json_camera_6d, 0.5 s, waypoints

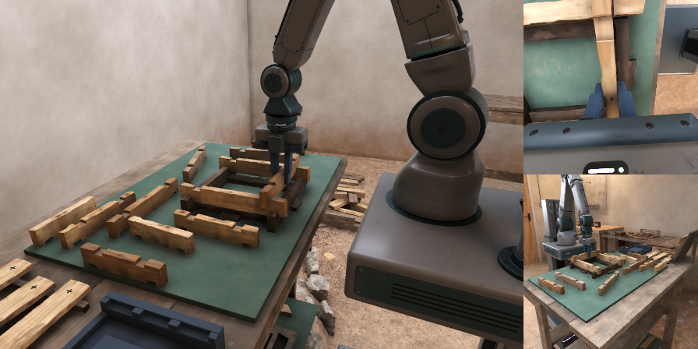R 46 7 837, 2 92 40, 93 13 -35, 18. Base. Camera 423, -2 -92 -40
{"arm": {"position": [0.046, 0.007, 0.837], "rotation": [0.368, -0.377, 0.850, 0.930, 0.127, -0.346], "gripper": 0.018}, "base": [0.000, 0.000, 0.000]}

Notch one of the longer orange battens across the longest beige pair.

{"arm": {"position": [0.046, 0.008, 0.836], "rotation": [0.367, -0.378, 0.850, 0.930, 0.127, -0.345], "gripper": 0.044}, "base": [0.000, 0.000, 0.000]}
